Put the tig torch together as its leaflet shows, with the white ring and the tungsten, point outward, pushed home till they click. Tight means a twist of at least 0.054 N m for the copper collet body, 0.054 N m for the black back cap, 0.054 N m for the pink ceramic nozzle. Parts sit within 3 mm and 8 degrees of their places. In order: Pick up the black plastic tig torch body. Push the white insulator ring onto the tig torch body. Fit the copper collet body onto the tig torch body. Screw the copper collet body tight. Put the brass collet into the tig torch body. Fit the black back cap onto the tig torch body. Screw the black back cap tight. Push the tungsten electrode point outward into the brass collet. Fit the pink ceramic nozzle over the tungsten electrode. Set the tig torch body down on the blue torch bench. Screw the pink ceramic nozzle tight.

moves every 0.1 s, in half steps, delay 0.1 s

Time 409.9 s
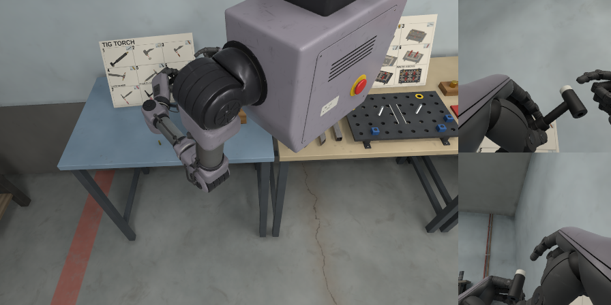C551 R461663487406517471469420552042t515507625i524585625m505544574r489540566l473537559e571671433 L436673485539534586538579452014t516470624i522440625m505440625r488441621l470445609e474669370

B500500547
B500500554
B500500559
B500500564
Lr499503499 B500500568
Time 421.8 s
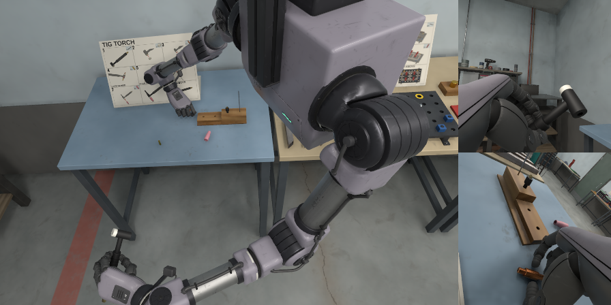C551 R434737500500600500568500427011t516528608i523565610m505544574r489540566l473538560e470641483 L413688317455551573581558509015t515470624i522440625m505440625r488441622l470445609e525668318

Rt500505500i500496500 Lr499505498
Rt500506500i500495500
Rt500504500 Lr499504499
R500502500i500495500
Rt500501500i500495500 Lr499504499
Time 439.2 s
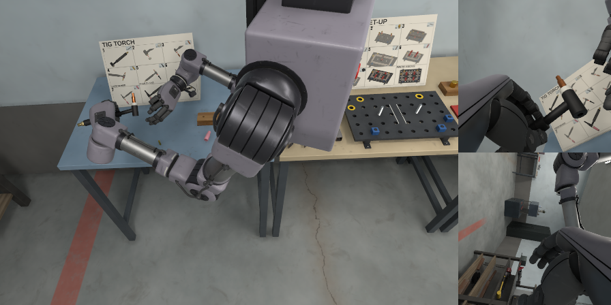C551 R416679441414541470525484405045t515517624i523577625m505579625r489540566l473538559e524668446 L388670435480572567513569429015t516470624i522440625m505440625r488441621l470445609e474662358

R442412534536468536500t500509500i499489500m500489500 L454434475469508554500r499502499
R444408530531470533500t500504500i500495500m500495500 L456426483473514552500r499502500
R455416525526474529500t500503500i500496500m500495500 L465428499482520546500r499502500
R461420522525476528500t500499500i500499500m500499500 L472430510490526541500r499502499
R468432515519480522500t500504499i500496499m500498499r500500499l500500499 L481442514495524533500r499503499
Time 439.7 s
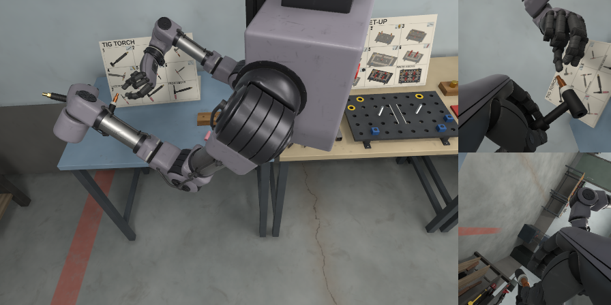C551 R402655449414524455550525417025t515526624i522566625m505567625r489540566l473538559e502656456 L376652431452569554474548416015t516469624i522440625m505440625r488440622l470445609e464655361

R472448506515486517500t500501500i500499500m500499500r500500501l500499500 L485450512498520525500r499503499
R477476492508492510500 L491460511500516519500t504461481r499502499
R481498482t500504499i500498500m500498500r500500499 L493470507500512514500r499503499
R490504486500500500500t500501500i500501500m500499500r500499500 L496484502499508509500r499503499
R498502496i500501500 Lt505461481r499503499
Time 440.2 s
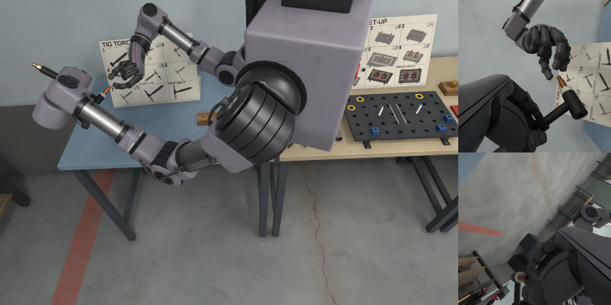C551 R395646448416519449555538425020t515529624i522563625m505565625r489540565l473537559e491648458 L372640434448560561452539421015t515469624i522440625m505440625r488440621l470445609e454649363

Rr500500501 Lr499503499
Lr499503499
R498500499 L500498500r499503499
R496502495 Lm500512494r499503499
R492504490 Lr499503499
R488508485499500502500 L500500500r499503499
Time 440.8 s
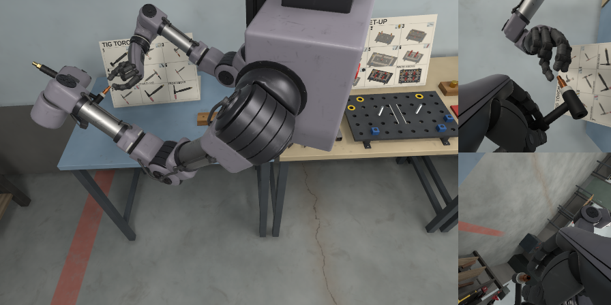C551 R395647447416519449554538425021t515529624i522565625m505564625r489540566l473537559e491648457 L372640434448560561451538422015t515469624i522440625m505440625r488440621l470445609e453648363

R485508483497502501500 Lr499503499
R485508483497502501500 Lt506461481r499503499
R488506485 Lr499503499
R492504490 Lr499503499
R493504493 Lr499503499
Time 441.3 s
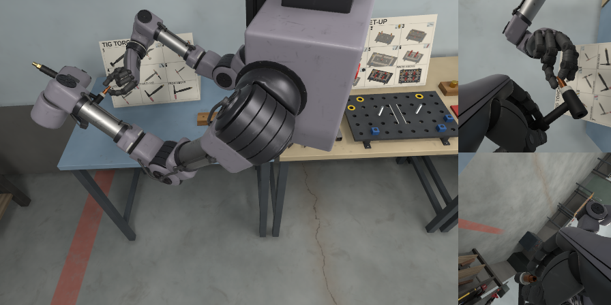C551 R391649443416518449554537424021t515529624i522565625m505564625r489540566l473537559e489648453 L372640434448560561451538422015t515469624i522440625m505440625r488440621l470445609e453648363

R496502495498500499500 Lr499502499
Lr499502500
Lr499502500
Lr499502500
Rt500502500i500498500m500499500 Lr499503499
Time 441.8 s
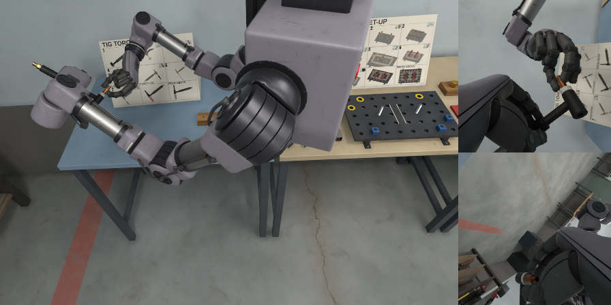C551 R391649442416518449554536424021t515529624i522565625m505564625r489540566l473537559e489647452 L372640434448560561451538422015t515469624i522440625m505440625r488440622l470445609e454648363

Rt500505500i500495500m500496500 Lr499504499
Lr499504499
Rt500504500i500495500m500496500 Lr499503499
Rt500504500i500495500m500496500 Lr499503499
Rt500504500i500495500m500496500 Lr499503499
Rt500504500i499494500m500496500 Lr499503499
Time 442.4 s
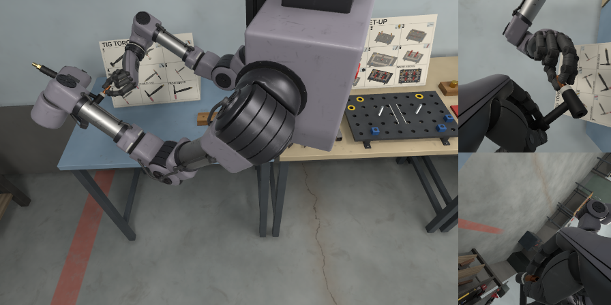C551 R391649442416518449554536424010t515534624i521558626m505559625r489540566l473537559e489647452 L372640434448560561451538422015t516469624i522440625m505440625r488441622l470445609e453648363

Rt500499500i500497500m500495500 Lr499503499
Rt501505499i500497499m500499499r500500499 Lr499503499
Rt501511497i500496498m500497498r500500497l500501498 Lr499503499
Rt502516495i500495497m500496497l500500497 Lm500512495r499503499
R498500499497502498500t501513495r500500497 Lr499503499
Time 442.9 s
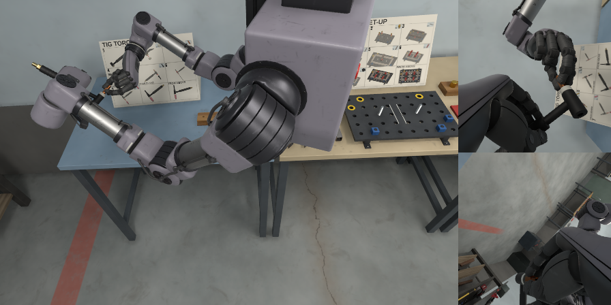C551 R391649442416518449554536424006t515535625i521555626m505557625r489540565l473537559e489647452 L372640434448560561451538422015t516469624i522440625m505440625r488441622l470445609e453648363

R500500500493504493500t502514495i499493497m500493497r500500497l500500498 Lr499503499
R500498500488506485500t501513496l500500498 Lr499503499
R500498500482508476500t501509498i500495499m500494498r500500497l500500498 Lr499503499
R498496499471514464500l500500498 Lr499503499
R498496499458520451500r500501497l500501498 Lr499503499
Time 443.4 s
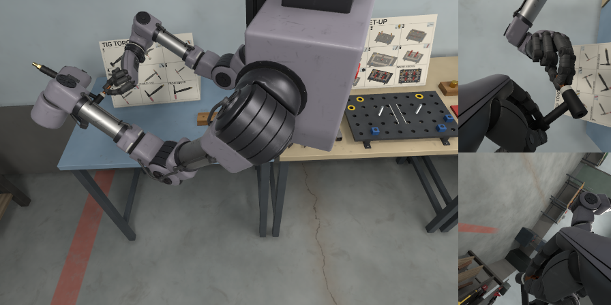C551 R391649442416523451554523419005t515536624i521555625m505557625r489540561l473537555e489647453 L372640434448560561451538422015t515469624i522440625m505440625r488441622l470445609e453648362

R497496501446526436500t501510497r500501497l500501498 Lr499503499
R497496501438530423500 Lr499503499
R497494501434532418500t501512496i499494498m500494497r500501498l500501498 Lr499503499
R496494502432532417500t502513496i499493498m500493497 Lr499503499
R494496501432532417500t502514495r500502499l500501499 Lr499503499
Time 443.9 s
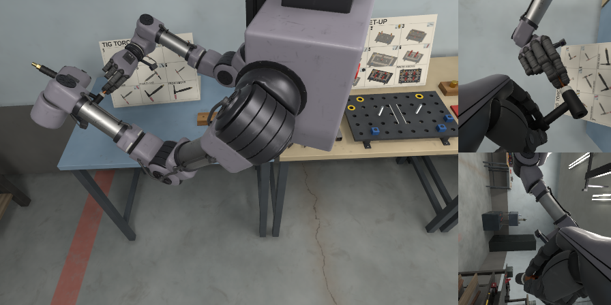C551 R391649442427549452523452416005t515536625i521555626m505557625r488541557l473539552e491648456 L372640434448560561451538422015t516470624i522440625m505440625r488441621l470445609e453648362

R494498501432532417500l500501499 Lr499502499
R494498501432534417500 Lr499502500
R495500504432534417500 Lr499502500
R495502504432534417500 Lr499502500
R495504504434532418500 Lr499503499
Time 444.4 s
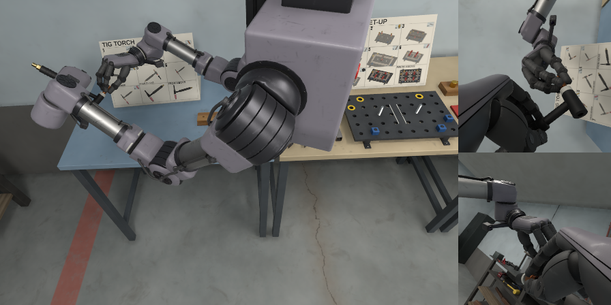C551 R390648442455559433447422466004t515536624i521555626m505557625r488543556l472540550e496653454 L372640434448560561451538422015t516470624i522440625m505440625r488441622l470445609e453648362

R496504502434532418500 Lr499503499
R496506502432532417500 Lr499503499
R499506502434532418500 Lm500512494r499503499
R499508502434532415500 Lr499503499
R500508500434532415500 Lr499503499
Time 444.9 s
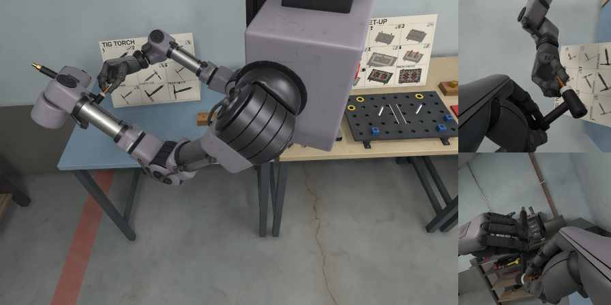C551 R390649442470536412405482525004t515537624i521555626m505557625r488543556l472540550e499657445 L372640434448560561451538421015t516469624i522440625m505440625r488441622l470445609e454648363

R500508500434532415500 Lr499503499
R503506499432530417500 Lt505461481r499504499
R503504499434530418500 Lr499504499
R504506498432532417500 Lr499504499
R504506498432530417500 Lr499504499
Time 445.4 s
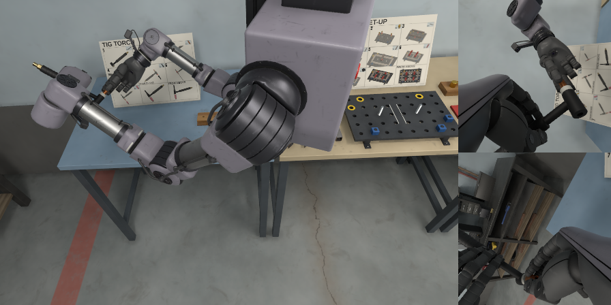C551 R390649442457504410438572532004t515537624i521555626m505557625r488543556l472540550e496655439 L373640434448560561451538421015t516469624i522440625m505440625r488440622l470445609e454648363

R504502498432530417500 Lr499505498
R506500499434530418500 Lr499505498
R505500496436528422500 Lr499505498
R504500498442526428500 Lr499504499
R503498499455522444500 Lr499504499
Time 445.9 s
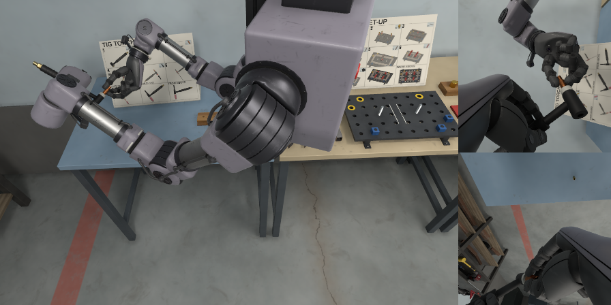C551 R390650442431495428512597481005t515536624i521555626m505557625r488543556l472540550e491651444 L373640434448560561451538422015t515469624i522440625m505440625r488440622l470445609e454648363

R503498499468516462500t501513496 Lr499504499
R501500498483508479500 Lr499505498
R500500500493502493500 Lr499505498
Lr499505498
Lr499504499
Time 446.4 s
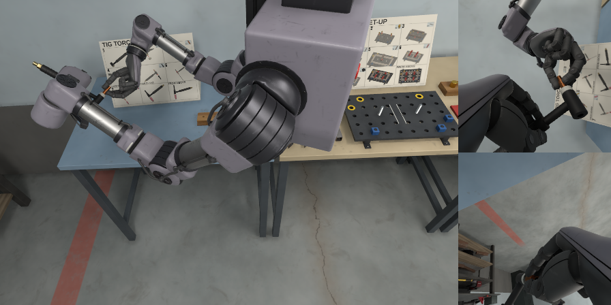C551 R390650442422502438538581455005t514536625i521555626m505557625r488543556l472540550e489649447 L372640434448560561451538422015t515469624i522440625m505440625r488440622l470445609e453648363

Rt501511497i500495498m500495498 Lr499504499
R499500502504498505500t500504499i500498499m500498499 Lr499504499
R499500502506498509500t500499500i500501500m500501500 Lr499505498
R499500502512496515500 Lr499505498
R500500500520492525500t500499500i500501500m500502500 Lr499504499
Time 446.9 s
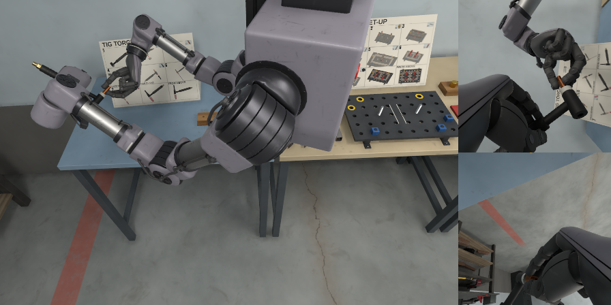C551 R390650442423500437534584458007t514534625i521556626m505557625r488543556l472540550e489649447 L372640434448560561451538422015t515469624i522440625m505440625r488441622l470445609e453648363

R497500501531486537500i500501500 Lr499504499
R496500502541480551500t500497500i500503500m500504500 Lr499504499
R495500504552474566500t500494499i501507500m500505500r500499503l500499503 Lr499505498
R495500504562472577500t500496499r500497506l501498505 Lr499505498
R496498502565470579500t500499500m500502500r500497506l501498507 Lr499504499
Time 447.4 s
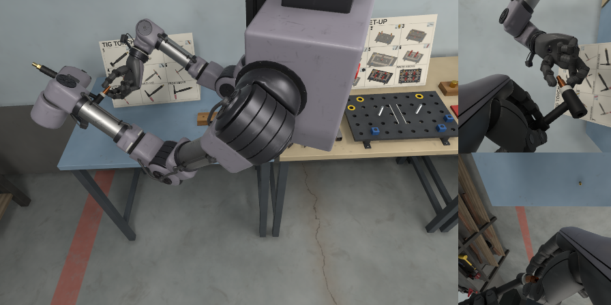C551 R390649442438494422493600497016t514530625i522561626m505562625r488543557l472539552e491651443 L372640434448560561451538422015t515469624i522440625m505440625r488441622l470445609e453648362

R494496501568470583500r500498506 Lr499504499
R494496501566470582500r500500505l500500504 Lr499504499
R497496501566468582500 Lr499504498
R497494501566470582500r500500502 Lr499504498
R497494501566470585500 Lr499504499
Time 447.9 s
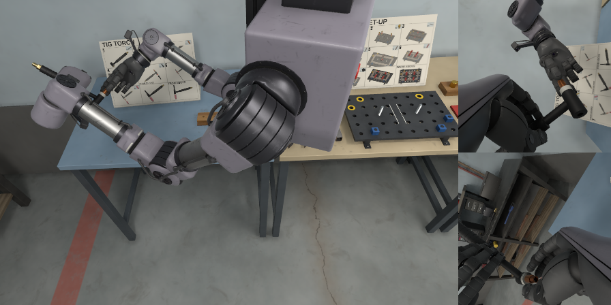C551 R390649442464512407423552537018t514530625i522563626m505563625r489540566l473538559e496655440 L372640434448560561451538422015t516469624i522440625m505440625r488441622l470445609e453648363

R501494498566468585500 Lr499503499
R501494498568468583500 Lr499504499
R501494498568468583500
R502494497566468585500
R502496497568468583500
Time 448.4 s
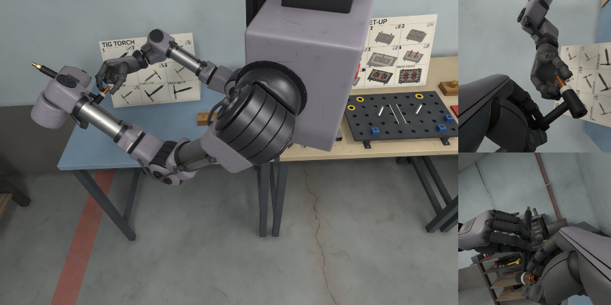C551 R390649442469545416409460512018t514530625i522564626m505563625r489540566l473538559e499657446 L372640434448560561451538422015t515469624i522440625m505440625r488441622l470445609e453648363

R504498498568468583500
R505498496566468585500
R505500496566468582500
R505500496568468583500
R504502498568468583500
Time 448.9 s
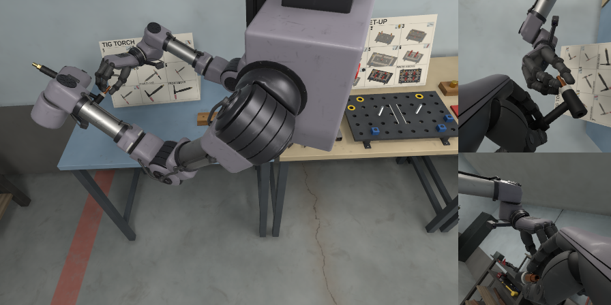C551 R390649441447560440467420450018t515530625i522564626m505563625r489540566l473538559e495652454 L372640434448560561451538422015t515469624i522440625m505440625r488441622l470445609e454648363

R506504499568466583500
R506504499569466581500
R504506498569468581500
R503506499567468580500 Lr499504499
R502506501561470574500 Lr499504499
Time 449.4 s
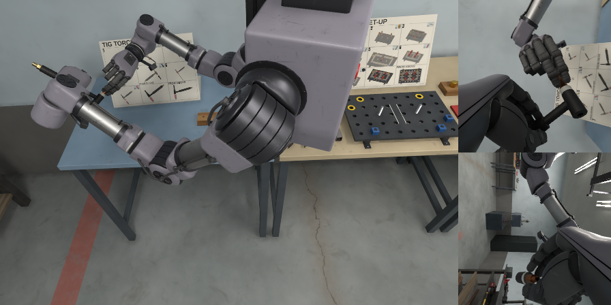C551 R391649441421540454538473412018t515530625i522564626m505563625r489540566l473538559e490648456 L372640434448560561451538422015t515469624i522440625m505440625r488441622l470445609e454648363

R499504502556472568500 Lr499504498
R500504500547478555500 Lr499505498
R500502500534486539500 Lr499504498
R499502502517492521500 Lr499504499
Lr499503499
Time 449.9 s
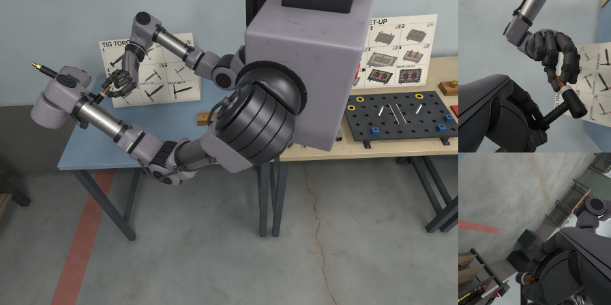C551 R391649442416518449553535423018t515530625i522564626m505563625r489540566l473538559e489647452 L372640434448560561451538422015t516469624i522440625m505440625r488441621l470445609e453648363

Lr499503499
Lr499504499
Lr499504499
Lr499504499
R498500499 Lr499504498
Lr499504498
Lr499504499
Lr499503499
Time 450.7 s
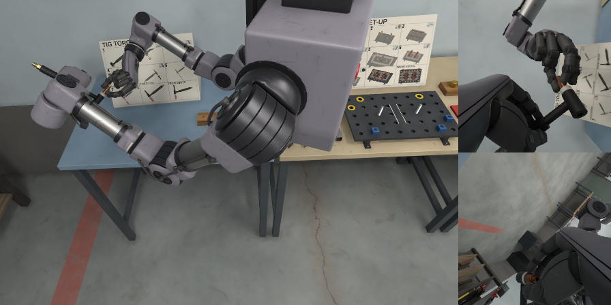C551 R390649442416517449554536424018t515530625i522564626m505563625r489540566l473538559e488647452 L372640434448560561451538422015t516469624i522440625m505440625r488441621l470445609e453648363

Lr499503499
Lr499504499
R500498500t500505500i499495500m500496500 Lr499504499
R500498500501496498500t500507500i499493500m500495500 Lr499504499
R502498501499496497500i499493499m500495500 Lr499504498
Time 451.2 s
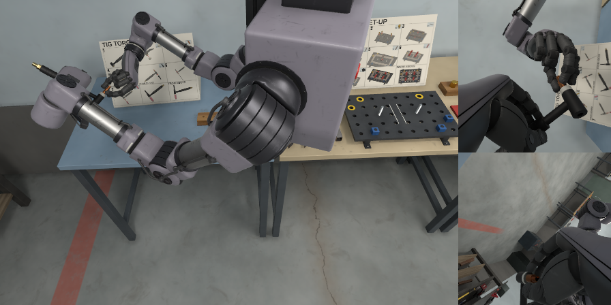C551 R390649442416518449554536424014t514532625i522561626m505561625r489540566l473538559e488647452 L372640434448560561451538422015t515469624i522440625m505440625r488441622l470445609e453648363

R499498502497500493500t501506499i499492499m500495500 Lr499504498
R500500500492504487500t501501499i500498499m500495500 Lr499504499
R501498498484508480500m500495499 Lr499503499
R500496500477512470500t501506499i500496499m500499499 Lr499503499
R500496500465518458500t501512497i499494498m500498498r500500498l500500499 Lr499504499
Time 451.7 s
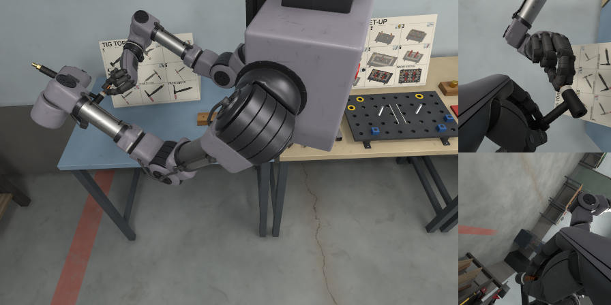C551 R391649442417524449555522420007t515534625i521557625m505555626r489540566l473538559e488646453 L372640434448560561451538422015t516469624i522440625m505440625r488441622l470445609e453648363

R498496499454524443500t501513496i499493498r500500497l500500497 Lr499504499
R498496499444528429500m500496498 Lr499504499
R497494501437532418500i499493498m500495498r500500497
R496494502434532415500t502513496i499492497m500494497r500500497l500500498
R496496502434532418500t502514496i499491497l500500498
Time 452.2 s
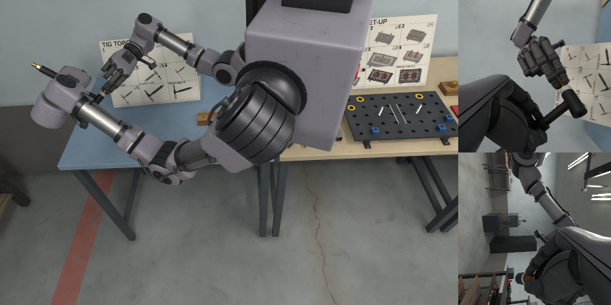C551 R390649442429550451523451416004t514537624i521556626m505557625r489540562l473538556e489647457 L372640434448560561451538422015t516469624i522440625m505440625r488441622l470445609e453648362

R494496501436532419500m500494497r500500497l500500498
R494496501434534415500l500501498
R494500501435534417500t503514495r500501497l500501498
R495502504435534417500
R495502504435532417500r500501498l500501498
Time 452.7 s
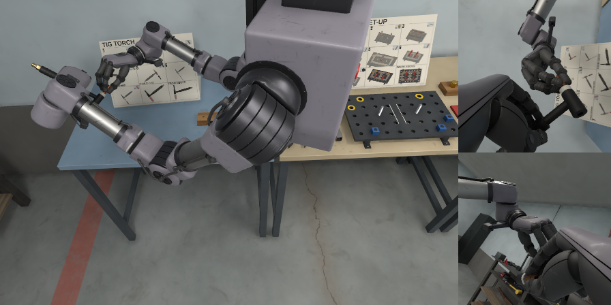C551 R390648442456560433448422465004t514537625i521556626m505556625r488541558l473539553e495652455 L372640434448560561451538422015t516470624i522440625m505440625r488441622l470445609e453648362

R495502504435532417500
R496504502435534417500
R499506502436534415500r500501499l500501499
R499506502436532415500
R499506502437532418500
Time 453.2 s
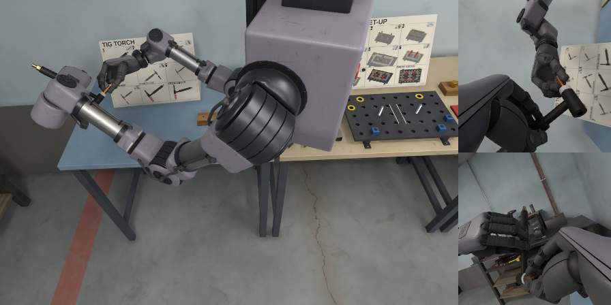C551 R390648442472537411404483523004t515537625i521556626m505556625r488542556l472540551e498656446 L373640434448560561451538421015t516469624i522440625m505440625r488441622l470445609e454648363

R500506500435532417500
R501508498435532414500
R502506501435532414500 Lr499504499
R503504499434532415500
R504504498434532415500 Lr499504498
